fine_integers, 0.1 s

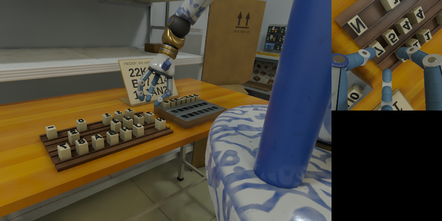R 409 324 88, -23 34 -91, 46 87 21, 41, tips 0 -29 147, 24 14 146, -25 15 147. Base. Camera -266 293 315, 93 -3 -37, -2 -100 5
40921,32403,8778,-6225,-27384,-4081,4138,0,-2905,14684,2439,1397,14650,-2477,1491,14708,0,0,0

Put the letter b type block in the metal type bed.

36015,35280,8836,-6320,-27308,-4041,4162,0,-2833,14685,2392,1383,14677,-2485,1508,14703,3,3,0
